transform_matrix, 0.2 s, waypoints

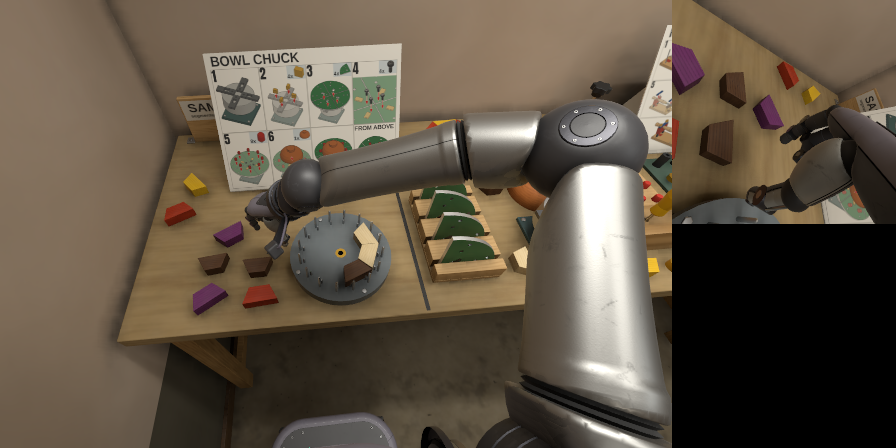R 466 82 951, 0 -2 -100, 62 78 -1, 36, tips 13 6 105, 13 72 106, 5 37 62, -8 34 55. Base. Head -6 54. Camera 123 -8 1445, 58 -6 -81, -10 -100 0
matrix: -0.784 0.621 -0.002 0.466 0.621 0.784 -0.016 0.082 -0.009 -0.014 -1.000 0.951; gripper: 0.036; thumb: 0.013 0.006 0.105; index: 0.013 0.072 0.106; middle: 0.005 0.037 0.062; ring: -0.008 0.034 0.055
base: 0.000 0.000 0.000
head: -0.100 0.949

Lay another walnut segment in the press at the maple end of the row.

matrix: -0.524 0.851 0.005 0.462 0.851 0.524 0.001 0.142 -0.002 0.005 -1.000 0.937; thumb: 0.012 0.006 0.105; ring: -0.008 0.034 0.056
head: -0.098 0.949
